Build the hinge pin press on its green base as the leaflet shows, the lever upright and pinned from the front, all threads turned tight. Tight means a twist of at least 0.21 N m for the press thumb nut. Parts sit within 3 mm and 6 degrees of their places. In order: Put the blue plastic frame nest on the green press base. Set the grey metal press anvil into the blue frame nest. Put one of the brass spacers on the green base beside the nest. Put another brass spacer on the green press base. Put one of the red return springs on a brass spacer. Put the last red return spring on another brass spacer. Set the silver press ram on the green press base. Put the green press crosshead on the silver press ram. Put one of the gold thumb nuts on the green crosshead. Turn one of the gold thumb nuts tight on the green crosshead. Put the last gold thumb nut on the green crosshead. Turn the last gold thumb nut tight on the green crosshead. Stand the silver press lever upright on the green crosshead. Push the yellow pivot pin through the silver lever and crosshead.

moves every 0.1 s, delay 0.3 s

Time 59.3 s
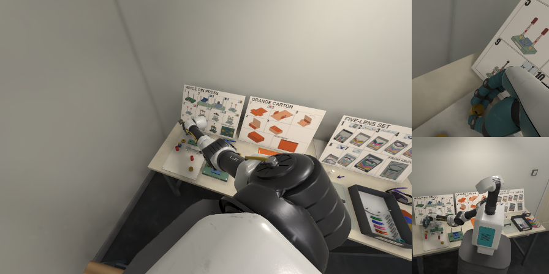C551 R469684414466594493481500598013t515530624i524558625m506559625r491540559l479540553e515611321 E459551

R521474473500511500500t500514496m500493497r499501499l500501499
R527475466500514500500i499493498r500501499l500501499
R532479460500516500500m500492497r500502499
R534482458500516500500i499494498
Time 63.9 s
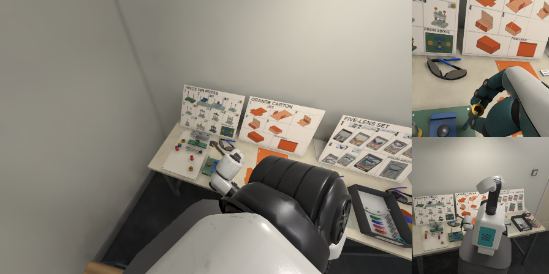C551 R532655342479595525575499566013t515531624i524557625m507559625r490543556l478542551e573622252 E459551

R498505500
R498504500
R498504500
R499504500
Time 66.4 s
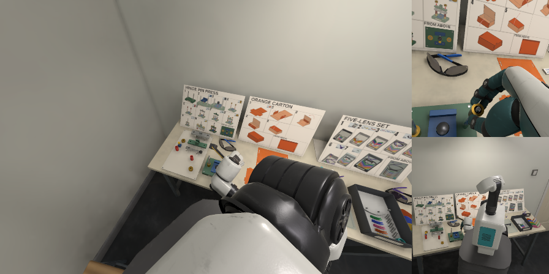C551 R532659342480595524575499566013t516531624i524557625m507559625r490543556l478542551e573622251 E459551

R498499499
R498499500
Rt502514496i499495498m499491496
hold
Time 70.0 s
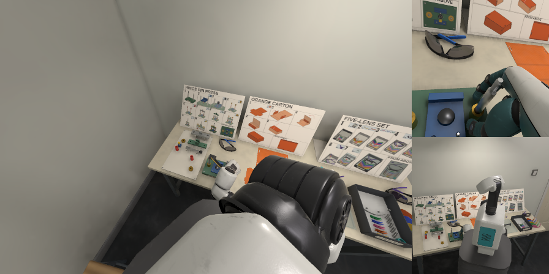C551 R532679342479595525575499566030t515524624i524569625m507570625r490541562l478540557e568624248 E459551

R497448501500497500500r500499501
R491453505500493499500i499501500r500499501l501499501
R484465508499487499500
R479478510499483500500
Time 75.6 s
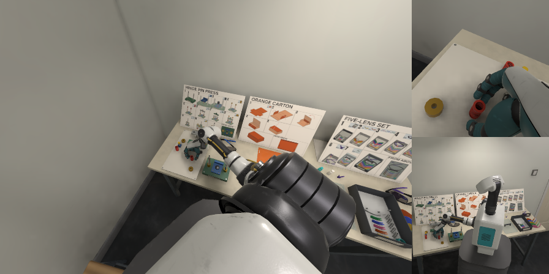C551 R482684362490594467405501531033t515523624i523571625m507571625r490540566l478539560e548624304 E459551

Rt500504500m500495500
Rt500504500i500495500m500494500
Rt500504500i500495500m500494500
Rt500499500i500495500m500499499
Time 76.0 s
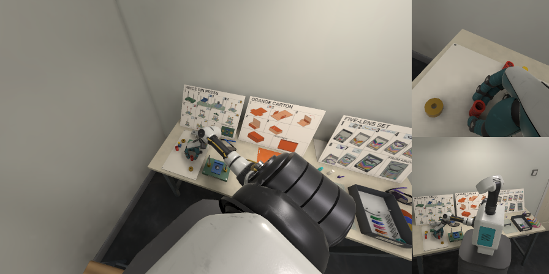C551 R482684362490594467405501531021t515528624i523565625m507564626r490540566l478539560e548624304 E459551

Ri500495500
Rt500503499i500499500m500497499
Rt500510498i500499499m499494499r500500499l500500499
Rt501513497i499498498m499494498r500500497l501500497
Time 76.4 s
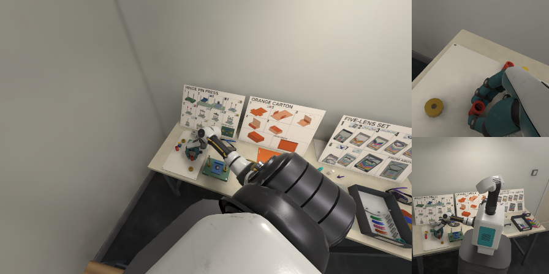C551 R482684362490594467405501531015t516530625i523560626m507560626r490540566l478539560e548624304 E459551

Ri499497498
Rt500510498i499496499m500494498r500500497l501501497
Rr500500497
Rl500500498
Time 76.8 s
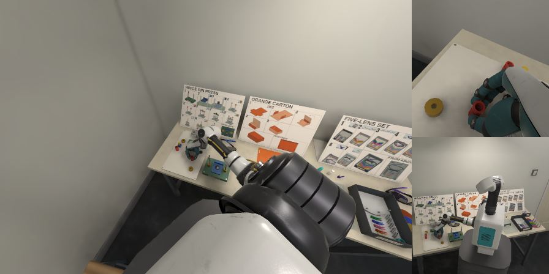C551 R482684362490594467405501531013t516531624i524559625m506559626r490540564l479539559e548624304 E459551

Rt500510497m500493497r500500497l500500498
hold
R499494499500501500500t500511497r500501497l500501498
R500486499l500501498
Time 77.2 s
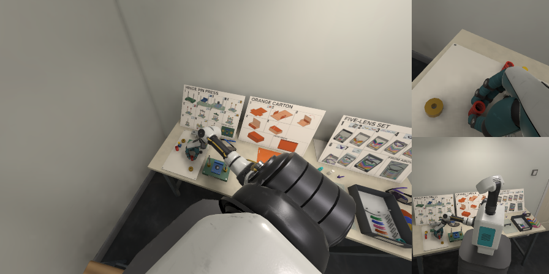C551 R482684362490594467405501531013t516531625i523559625m506559626r490540561l479540555e548624304 E459551

R502480498500504500500l500501498
R506479496500510500500r500501499l500501498
R510481494500516500500t500512497
R512484493500518500500t500512496m499492496r499501499
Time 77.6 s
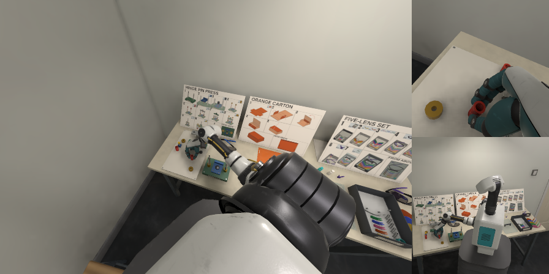C551 R482681362489594468405501533012t516531625i523559625m507559626r490541557l478541552e549624304 E459551

R512485493500519500500t500513496i500495498r499501499
R511485493500519500500
R510485493500519500500
R510485493500519500500m500492496r500501500
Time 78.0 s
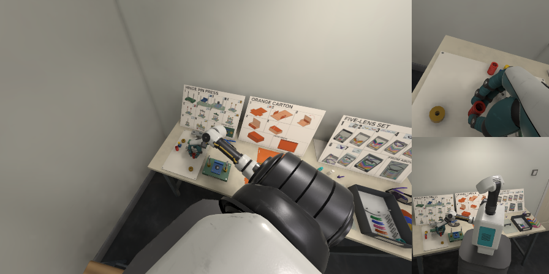C551 R486674361483594471415501553012t516532625i523559625m506559626r490542556l478542551e560623299 E459551

R510486494500518500500
R511486494500519500500
R511485493500519500500
R511485493500519500500
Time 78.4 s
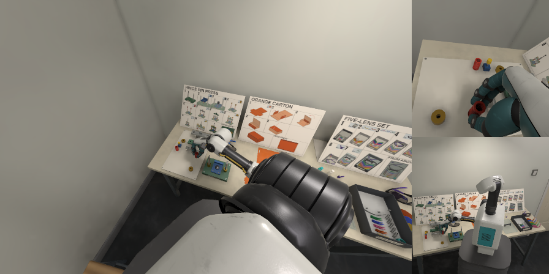C551 R491668358475594477433500574012t516532625i524558625m507559625r490543556l478542551e571621292 E459551

R510485493500519500500
R510486493500519500500
R510486493500519500500
R510486494499519500500
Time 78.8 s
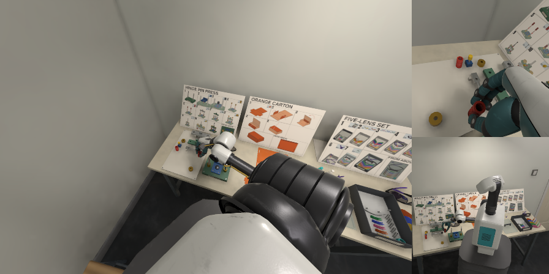C551 R496662356469594485456500590012t516532625i524558625m507559625r490543556l478542551e577620285 E459551

R509486494499519500500
R509486494500519499500
R510486493500518499500
R510485493500518500500
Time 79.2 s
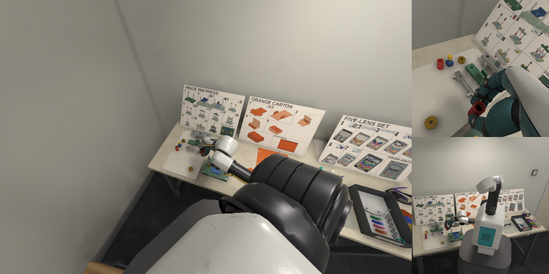C551 R500656354466594493482501598012t516532625i524558625m507559625r490543556l478542551e579620278 E459551

R509486494500519500500
R509486494500519499500
R507490494500516499500
R505498496500512499500
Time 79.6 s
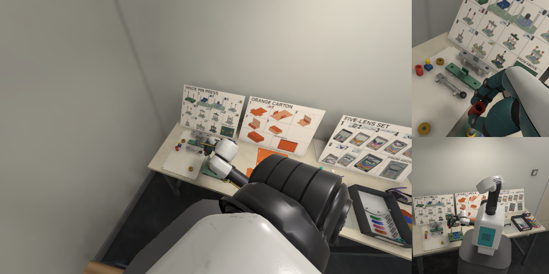C551 R505650352465594503509500600012t516532625i524558625m507559625r490543556l478542551e576622271 E459551

R502505498500507500500
R500507499500503500500
R499506500
R499503500
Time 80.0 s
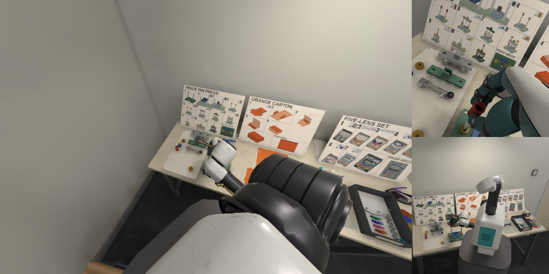C551 R509648350467594510530500595012t516532625i524558625m507559625r490543556l478542551e568627264 E459551

hold
Rt501513496i499496499m499491496
hold
hold
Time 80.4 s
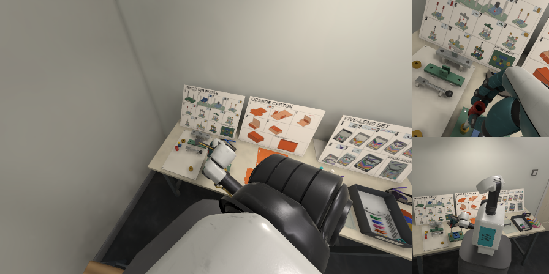C551 R509650350467594511531500595012t516532625i524558625m507559625r490543556l478542551e567627262 E459551

hold
R497499500
hold
hold
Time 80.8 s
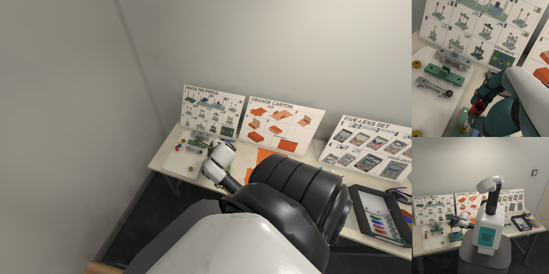C551 R509650350467594511531500595012t516532624i524558625m506559625r490543556l478542551e567627262 E459551

hold
R498499500
R498499500499500499500
R498501499
R498503499
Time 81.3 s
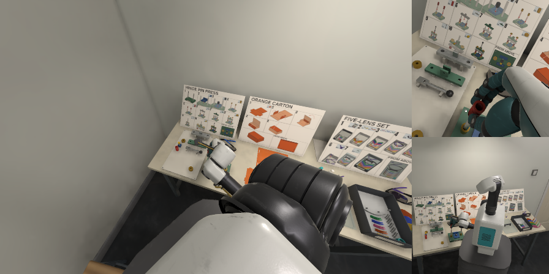C551 R508650350467594511531500595012t516532624i524558625m506559625r490543556l478542551e566627261 E459551

R499504499
R499504500
R499504500
R498504500
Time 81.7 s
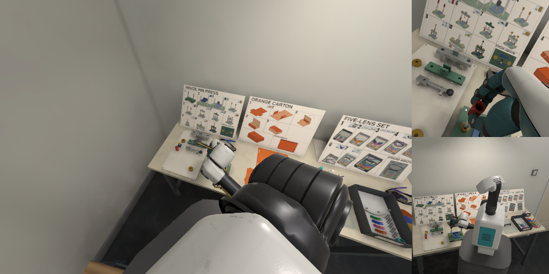C551 R508651350468594510531501595012t516532624i524558625m506559625r490543556l478542551e565628261 E459551

R498504500
R499504500
R499505500
R499505500
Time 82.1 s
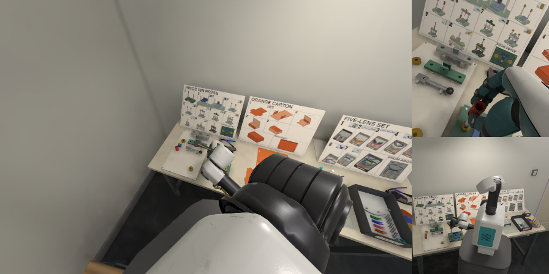C551 R508654350468594510531501595012t516532624i524558625m506559625r490543556l478542551e565628260 E459551

R499504499
R499504499
R498504500
R498504500t499513496m499490495
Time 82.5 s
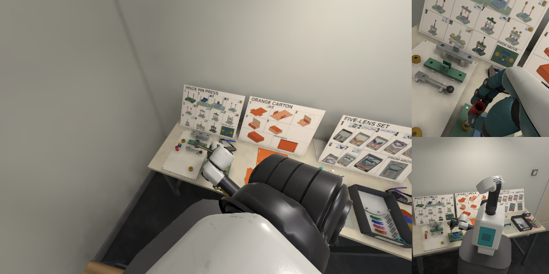C551 R508656350468594510531501595012t516532624i524558625m506559625r490543556l478542551e565628260 E459551

R499504500
R499504500
R499504500
R499499500500500500500
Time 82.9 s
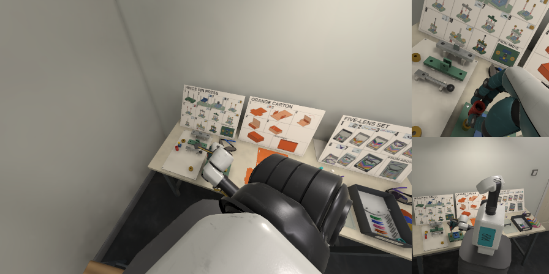C551 R508658350468594510531501595012t516532624i524558625m506559625r490543556l478542551e564628259 E459551

hold
hold
hold
hold
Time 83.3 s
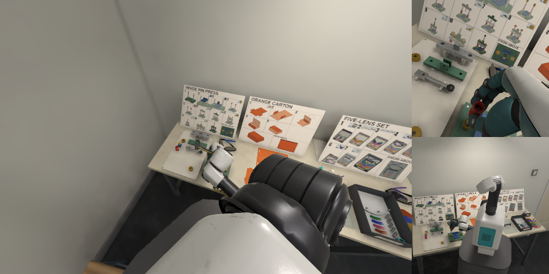C551 R508658350468594510531501595012t516531624i524558625m506558625r490543556l478542551e565627259 E459551

hold
Rt499512497m500492497
R498500499499500500500t499509497i499498499m500494498
R498502498
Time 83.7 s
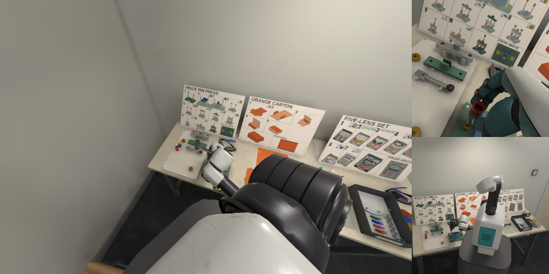C551 R508658350468594510531501595012t516531624i524558625m506558625r490543556l478542551e565627259 E459551

R498502498499500499500t499510497
R498502499t499512497i499497499m500493497
R498502500t499513497i499496499m500492497
R499502501
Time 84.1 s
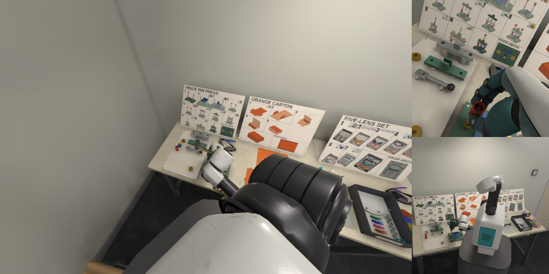C551 R508658350468594510531501595012t515531624i524558625m506558625r490543556l478542551e564628259 E459551

hold
R500502501
Rt500514496
R500502500
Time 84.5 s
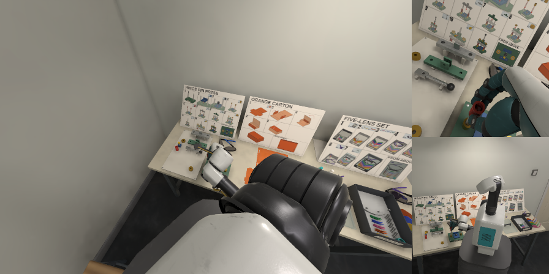C551 R508658350468594509531501595012t515531625i523558625m507558625r490543556l478542551e564628259 E459551

R500502499
hold
R499502498
hold
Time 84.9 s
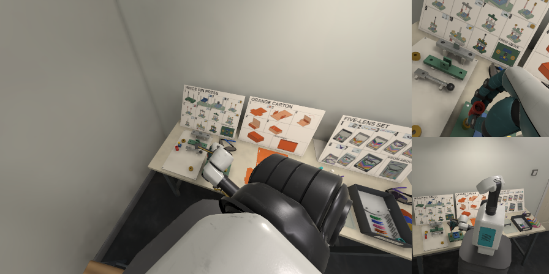C551 R508658350468594509531501595012t516531625i523558625m507558625r490543556l478542551e565628260 E459551

R498502499
R499502500
hold
R499502500
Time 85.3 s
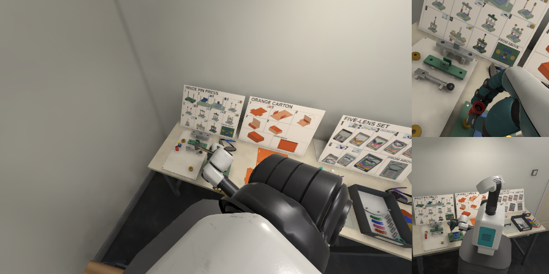C551 R508658350468594509531501595012t516531625i523558625m507558625r490543556l478542551e565628259 E459551

hold
hold
R499496500
R499490500
